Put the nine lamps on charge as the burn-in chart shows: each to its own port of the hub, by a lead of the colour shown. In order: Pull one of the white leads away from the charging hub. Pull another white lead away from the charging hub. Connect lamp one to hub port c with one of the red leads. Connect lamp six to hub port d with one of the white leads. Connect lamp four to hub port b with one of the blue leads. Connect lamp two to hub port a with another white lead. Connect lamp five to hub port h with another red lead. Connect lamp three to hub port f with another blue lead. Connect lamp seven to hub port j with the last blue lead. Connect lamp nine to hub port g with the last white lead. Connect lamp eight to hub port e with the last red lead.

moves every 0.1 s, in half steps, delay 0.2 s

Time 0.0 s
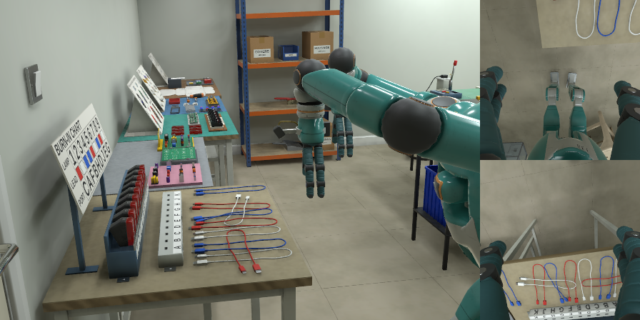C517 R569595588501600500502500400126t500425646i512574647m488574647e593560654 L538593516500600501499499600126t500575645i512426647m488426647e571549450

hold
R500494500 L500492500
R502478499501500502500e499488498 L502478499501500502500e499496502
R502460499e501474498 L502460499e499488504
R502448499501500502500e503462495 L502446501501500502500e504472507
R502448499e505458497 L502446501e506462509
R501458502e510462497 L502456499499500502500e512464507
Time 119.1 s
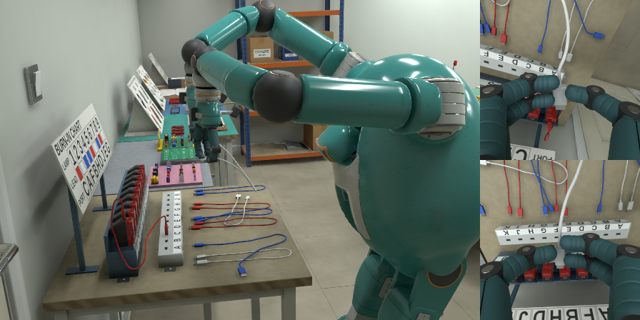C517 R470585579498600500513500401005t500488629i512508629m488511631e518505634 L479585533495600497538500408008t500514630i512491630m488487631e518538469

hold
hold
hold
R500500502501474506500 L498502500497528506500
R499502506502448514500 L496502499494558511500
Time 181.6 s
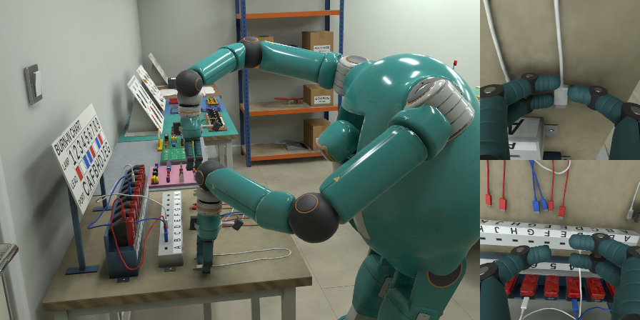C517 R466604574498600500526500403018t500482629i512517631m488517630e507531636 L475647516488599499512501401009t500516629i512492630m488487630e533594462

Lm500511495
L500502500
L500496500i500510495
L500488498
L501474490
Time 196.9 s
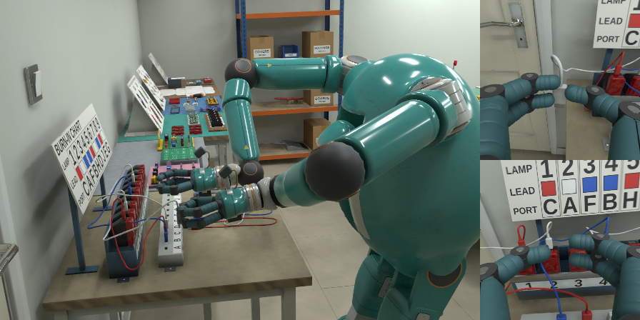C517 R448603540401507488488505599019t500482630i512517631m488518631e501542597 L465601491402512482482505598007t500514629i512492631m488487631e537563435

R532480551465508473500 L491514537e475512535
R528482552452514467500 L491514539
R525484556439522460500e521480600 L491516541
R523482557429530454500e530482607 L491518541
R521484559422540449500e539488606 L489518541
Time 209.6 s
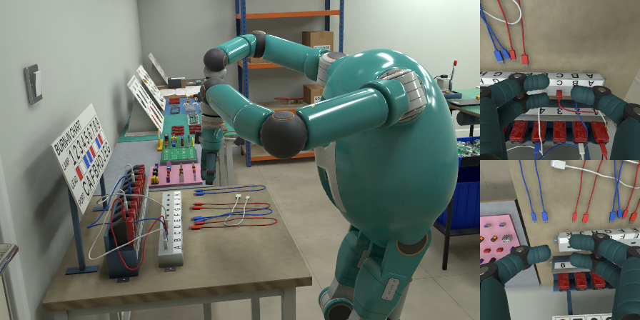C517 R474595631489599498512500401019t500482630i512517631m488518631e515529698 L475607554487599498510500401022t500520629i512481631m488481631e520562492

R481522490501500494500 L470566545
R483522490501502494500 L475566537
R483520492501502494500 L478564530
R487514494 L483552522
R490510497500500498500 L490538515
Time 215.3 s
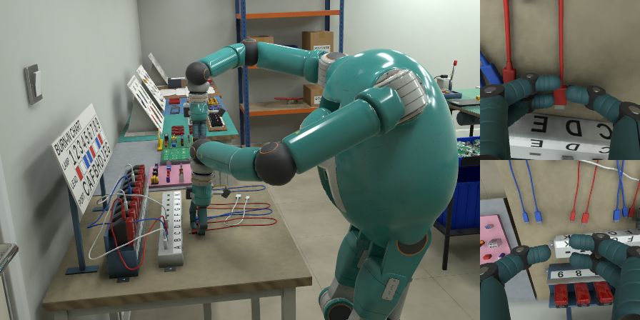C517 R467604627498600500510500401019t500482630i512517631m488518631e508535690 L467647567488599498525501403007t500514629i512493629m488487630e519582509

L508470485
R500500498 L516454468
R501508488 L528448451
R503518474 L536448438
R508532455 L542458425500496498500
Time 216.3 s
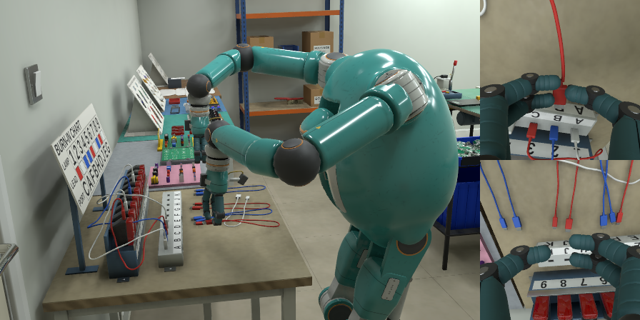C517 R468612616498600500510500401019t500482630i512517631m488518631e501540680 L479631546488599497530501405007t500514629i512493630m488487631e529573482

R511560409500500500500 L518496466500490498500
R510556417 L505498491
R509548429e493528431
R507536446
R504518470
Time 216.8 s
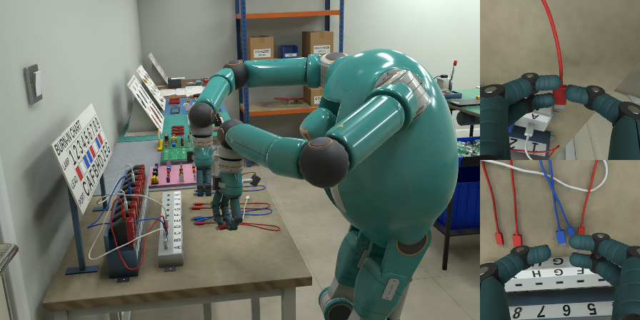C517 R472630588499600501510501401019t500482630i512517631m488518631e495552657 L488627529489599496543501410007t500514629i512493630m488487631e539570471

hold
R500500500498500500500
hold
R500504500500500500500
R502522500506504501500
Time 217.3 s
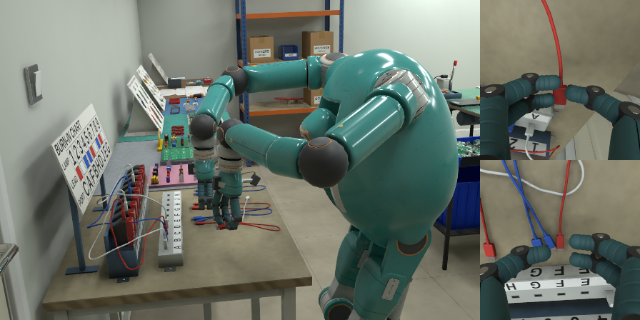C517 R473635581498600500510500401019t500482630i512517631m488518631e494555649 L488627529489599495543501410007t500514629i512493630m488487631e538570471

R506542501512506501500
R508548501512506501500
R504544500510506501500
R502532500
R502520500502500500500
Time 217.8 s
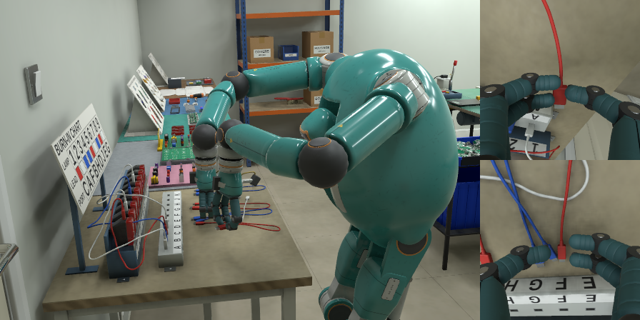C517 R474643581498600506507506400019t500482630i512517631m488518631e495558645 L488627529489599495543501410007t500514629i512493630m488487631e538570471

R500514500
R500510498
R501504492
R502502484
R501500474
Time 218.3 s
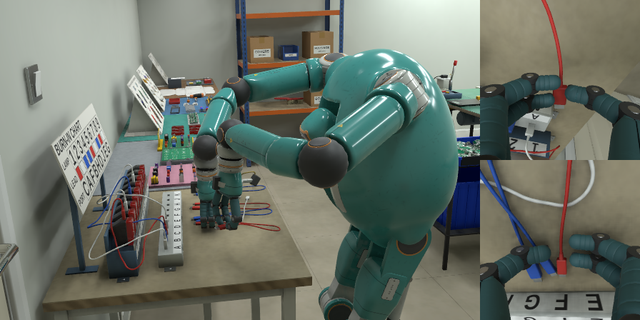C517 R474648581498600509505509401019t500482630i512517631m488518631e495562642 L488627530489599495543501410007t500514629i512493630m488487631e538570471

R502500466m500500499
R503500460m500500499
R503500460m500499500e507500461
R502500470m500500501e506498468
R500500482
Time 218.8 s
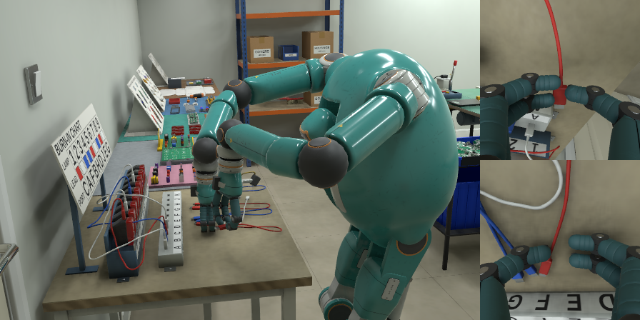C517 R475649573498600509505509401018t500482630i512517630m488517630e497564635 L488627529489599495543501410007t500514629i512493630m488487631e538570471

R499492494
R498484502
R493474505498502500500
R487468504494504499500
R477464503492504501500
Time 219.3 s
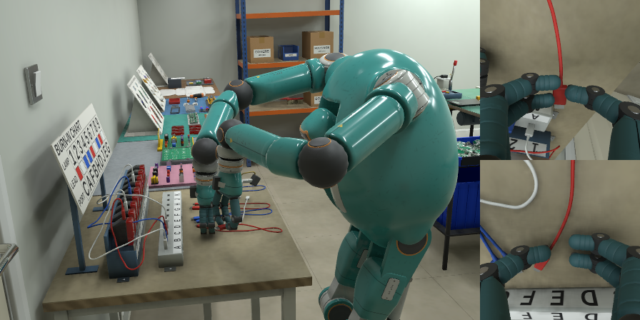C517 R475647569498600509505509401019t500482630i512517631m488517631e497562631 L488627530489599495543501410007t500514629i512493630m488487631e538570471

R473462505490506501500
R473466503490506499500
R478472501492504499500
R488484499
R496496500498502500500
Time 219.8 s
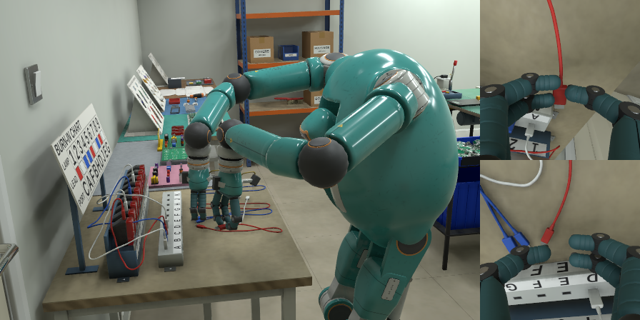C517 R469637570498600502501502400019t500482630i512517631m488517631e496558636 L488627530489599495543501410007t500514629i512493630m488487631e538570471

R500500500
hold
R502504502500506500500
R509524511500534500500e501504506
R514544518500562500500e501514512
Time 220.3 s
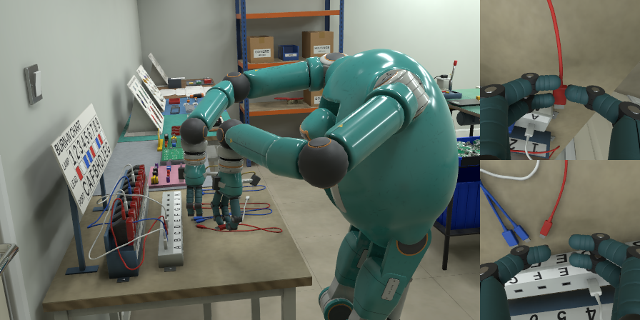C517 R468635570499600499499499400019t500482630i512517631m488517631e495557637 L488627529489599495543501410007t500514629i512493630m488487631e538570471

R516548520500568500500
R514548518500556500500
R507534509500532500500
R504524502
R500514500
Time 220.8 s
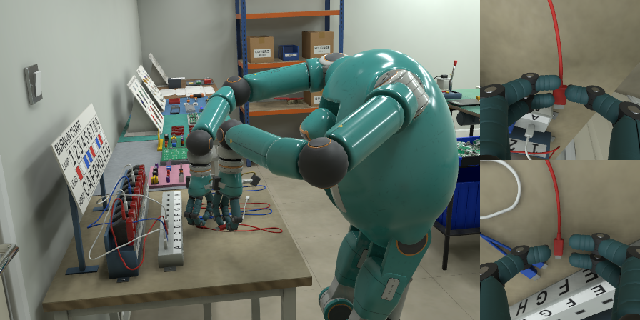C517 R471645574498600501454500411019t500482630i512517631m488517631e496562640 L488627530489599495543501410007t500514629i512493630m488487631e538570471

R500510500
R500506500
hold
hold
Rt500505500i500495500m500495500
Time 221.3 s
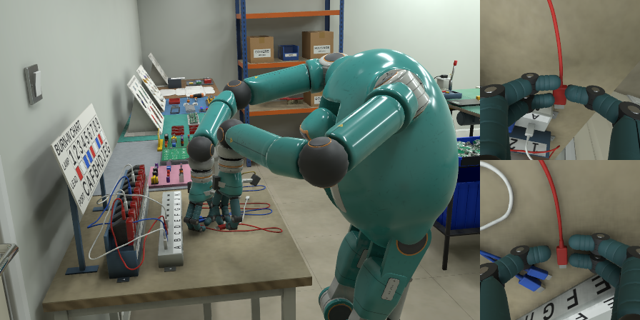C517 R471649574498600501450500414019t500482629i512517630m488517631e496564640 L488627530489599495543501410007t500514629i512493630m488487631e538570471

hold
Rm500495500
Rt500503501i500495501m500495500
Rt500498501m500498500
Ri500495500m500501500
Ri500495500
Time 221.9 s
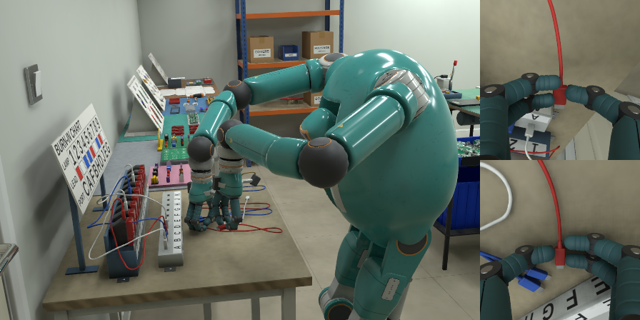C517 R471649574498600500450500414009t500486629i512512630m488512631e496564640 L488627530489599495543501410007t500514629i512493630m488487631e538570471

R502506502i500495500m500501500
R502506502502500500500t500502499i500499499m500497499
Rt500508496i500496497m500493497
Rt500513493i500492495m500489494
Rt500513493i500490495m500489494
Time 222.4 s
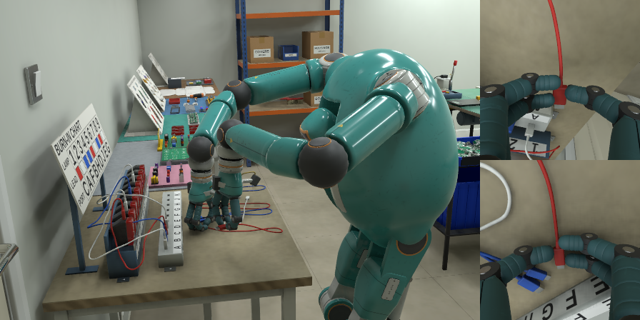C517 R471649574498600501450500414008t500485629i512507630m488513631e496564639 L488627530489599495543501410007t500514629i512493630m488487631e538570471

hold
Rt500513493i500490495
Rm500488494
R500500502
R500494500
R500480498500496500500 L500492500500502500500
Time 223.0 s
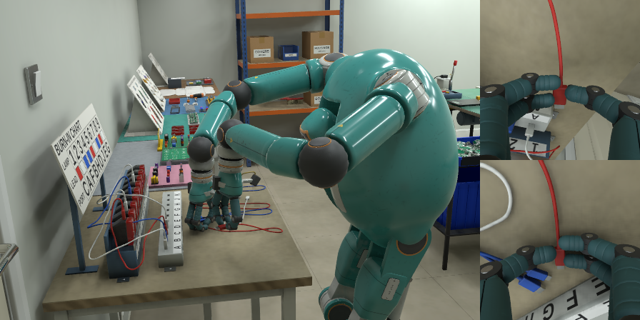C517 R471649574498600501450500414004t500488629i512507630m488511630e496564639 L488627530489599495543501410007t500514629i512493630m488487631e538570471

R500458496500490500500 L498480498500504500500
R500438496500482500500 L496464498498508500500
R500422496500472500500e495450509 L492448499498512500500
R500412496500468500500e495444509 L490438499500514500500
R500408496500468498500e497446508 L490434497500514500500
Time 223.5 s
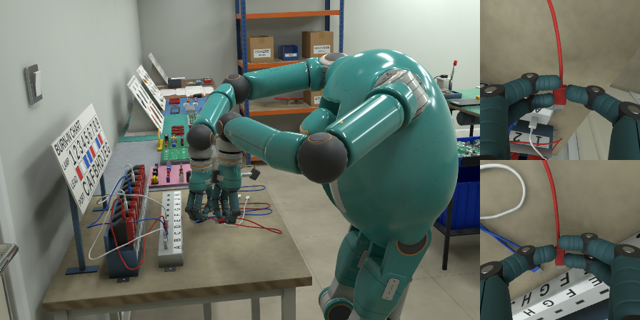C517 R471639573498600501459500409004t500488629i512507630m488511630e495560641 L487621529489599495539500408007t500514629i512493630m488487631e538568471

R502410500500468498500e499450508 L490436497500512500500
R502408500500470500500 L488438501500510500500
R502406502500472500500 L486440500500508500500
R503404504500472498500 L486438500500506500500
R503404506502474500500 L486436500500506500500
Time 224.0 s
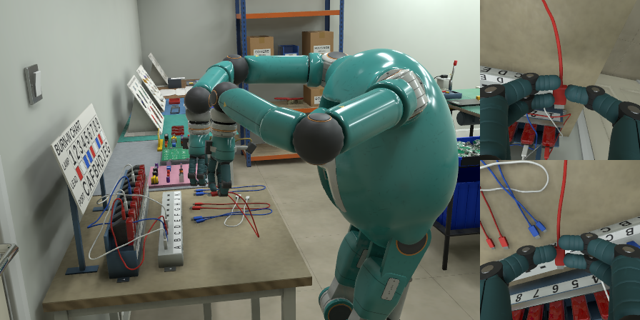C517 R472613573498600500488499401004t500488629i512507630m488511630e495545644 L485603529488599496528500404007t500514629i512493630m488487631e536559471

R505410507502476500500t500514491i500489493e507450507 L486440502500506500500
R505422507500480500500e507456505 L488450502500506500500e491456507
R503438504500484500500e506468503 L490462501e496454503
R501460504500490498500 L494474499
L498490500
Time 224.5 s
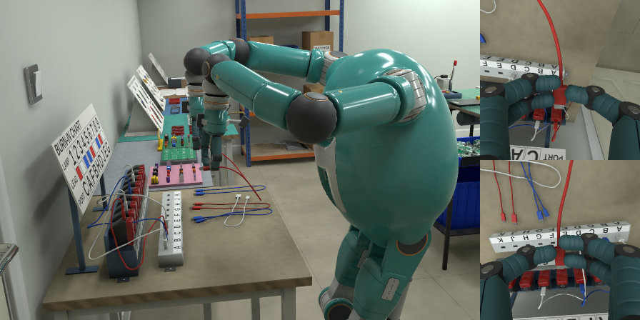C517 R472589575498600500510500401004t500488629i512507630m488511630e496532646 L481588529487599497522500403007t500514629i512493630m488487631e533549473

hold
R500500498
hold
hold
hold
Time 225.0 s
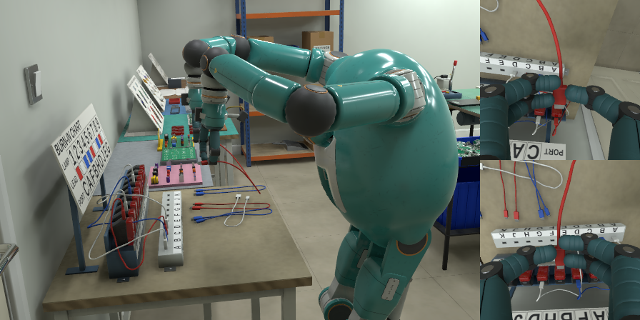C517 R472585575499600500514500401004t500488629i512507630m488511630e497530646 L480585529488599497522500403007t500514629i512493630m488487631e533546474

R500502500501474508500 L498502498495526505500
R500504502502448516500 L497502496489554511500
R498504502503434523500 L497504496484570514500
R498504502505426525500e501494520 L495504495480578516500
R496504501510418530500 L495506495473584519500
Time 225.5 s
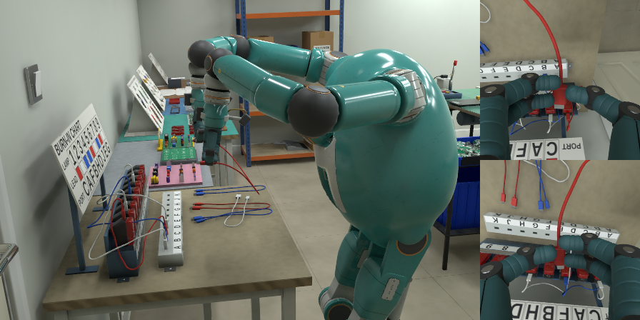C517 R472586575491600499538503408004t500488629i512507630m488511630e497530648 L480586528481598496496495400007t500514629i512493630m488487631e534546473

R494506501516414534500 L493508495467588520500
R494508501524412537500 L493508493461588519500
R494508501530412538500e505486511 L491508493457588521500
R492508499533414540500e507480507 L491508495453586522500
R492508499537420543500 L490510497451578520500
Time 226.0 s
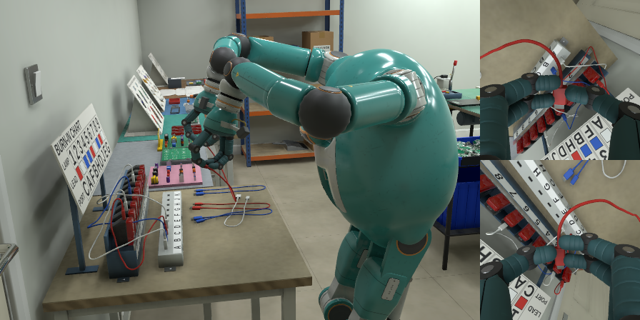C517 R470587575463593495588533465004t500488629i512507630m488511631e497528653 L477587527458590491430462440007t500514629i512493630m488487631e538546468

R490510501543426544500 L490510497449570520500
R488512501545434546500 L488512497447564520500
R480510500548440550500 L486512498447558522500
R472512499552444553500 L486514500447552524500t500486491m500512494
R460512495559448560500 L484516500442548525500
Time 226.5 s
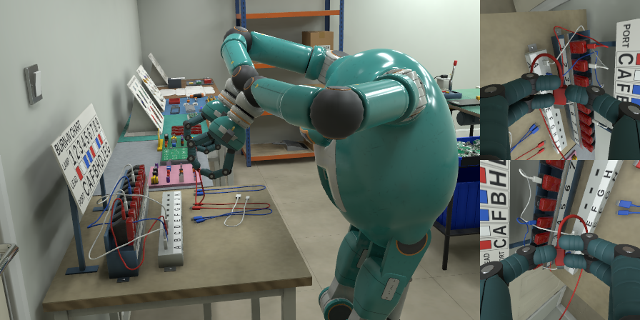C517 R466590575433574490563563544004t500488629i512507630m488511631e498524653 L473590526434574488425437520007t500514629i512493630m488487630e543545465

R448514496564454566500 L482520502438544527500
R436516494566464569500 L479522503436540528500
R433516492566472567500 L477522503436534528500
R431516491561482562500 L477522503438528529500
R432516494550490555500 L479520503440522527500
